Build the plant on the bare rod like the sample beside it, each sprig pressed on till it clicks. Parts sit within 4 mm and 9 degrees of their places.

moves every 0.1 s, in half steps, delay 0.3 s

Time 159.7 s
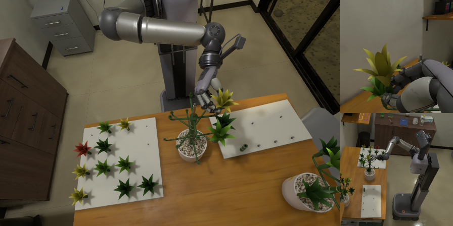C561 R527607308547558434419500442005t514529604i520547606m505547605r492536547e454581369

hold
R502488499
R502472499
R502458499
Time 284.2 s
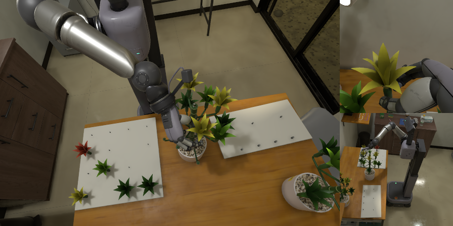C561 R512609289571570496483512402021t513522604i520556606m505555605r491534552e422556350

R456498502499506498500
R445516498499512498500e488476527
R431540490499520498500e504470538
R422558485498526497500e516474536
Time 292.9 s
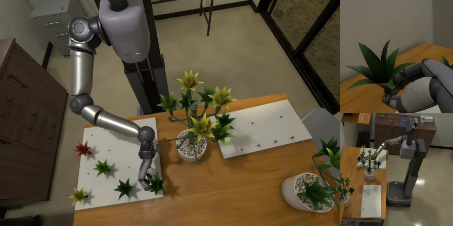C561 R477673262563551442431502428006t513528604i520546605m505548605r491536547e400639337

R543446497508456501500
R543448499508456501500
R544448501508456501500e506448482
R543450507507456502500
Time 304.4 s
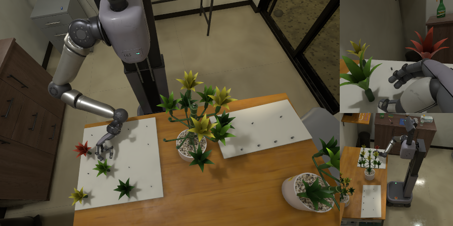C561 R413692296513550415401501485029t513519605i520560606m505560605r491534555e366648363

R507514467
hold
R502502493
hold
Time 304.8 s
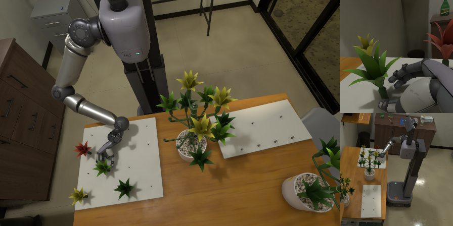C561 R414696286513550415401500485029t513519605i520560606m505560605r491534555e371650359

Rt500506500i500495500m500496501
Rt500507500i500494500m500496501
Ri500494500m500495500
Rt500506500i500493500m500494500
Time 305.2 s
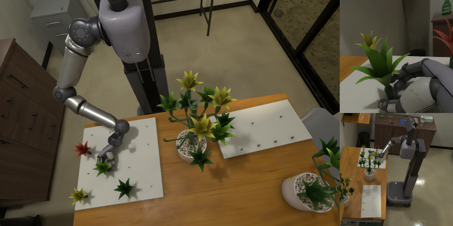C561 R414697284513550415401501485029t513519605i520560606m505560605r491534555e372650359

Rt500506500i500494500m500494500
Rt500506500i500493500m500494500
Rt500506499i500493499m500494499
Rt500501499i499498499m500494499
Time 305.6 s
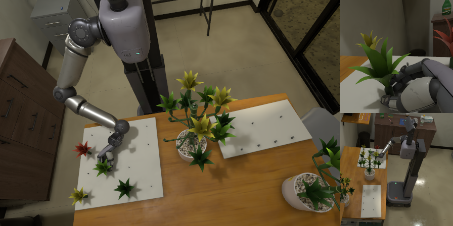C561 R414697284513550415401501485012t513527605i520551606m505553606r491534555e372650359

Rt500506498i499496499m500498499
Rt501511496i498495498m500497498r500500499
R503496500t501515496i499493498m500496498r500500497
R503484500
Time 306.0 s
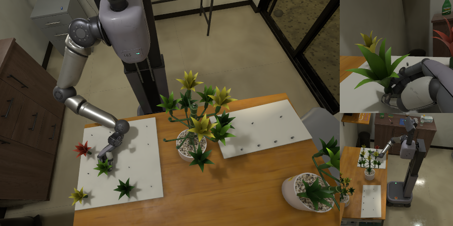C561 R414697284513550415401501485009t513527605i521549606m505549606r491534555e372650359

R503472500t501513496e494496502
R500460500m499495497r500500498e490492503
R500458500r500500498
R501470502
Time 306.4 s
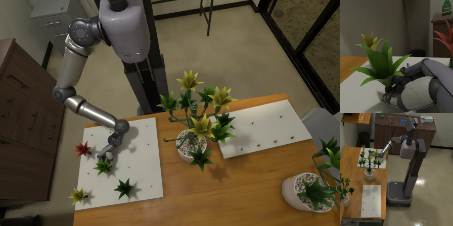C561 R414695284513550415401501485006t513530605i521548606m506550606r491534553e371649359

R503484500m500495498r500500498
hold
hold
Rr500501498
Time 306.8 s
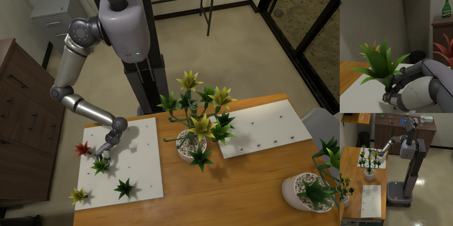C561 R414689284513550415401501485006t512530605i521548606m505550605r491534551e370648359

R503496500
R508478501500496503500
R516458500500492500500
R527430499500484500500t502511497r500501499
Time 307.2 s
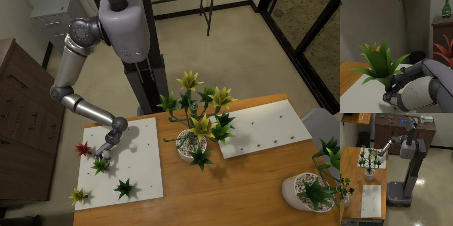C561 R414689284513550415401501485006t512531605i521548606m505550605r491535548e370648359

R542408498500476500500
R553394496500468500500e480464488
R563388496502462499500e484464487
R570390496502458499500
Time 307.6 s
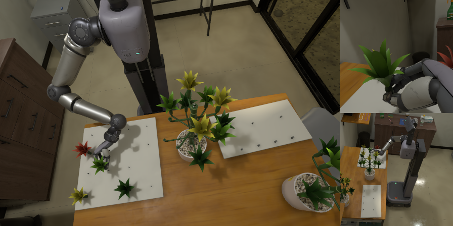C561 R418679284520550416403500477005t512531605i521548606m505550605r491536547e368644357

R576394496502456499500
R579404497502454499500
R582412497502454499500
R583416499502452499500e505472478
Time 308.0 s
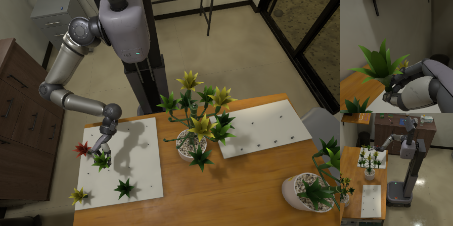C561 R431660283540551424411501454005t512531605i521548606m505549605r491536547e365637354

R582418501502452499500e510474477
R582418504502452499500t503511496i498493497e511474476
R582418507502454499500
R587422510502454499500
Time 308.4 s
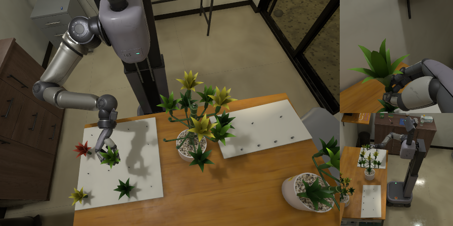C561 R445645283560552439427503431005t512531605i521548606m505549605r491536547e366632350

R595426514502454499500
R607436513503454500500e551478458
R615446511503456500500e564484455
R619458509503460500500e574488455
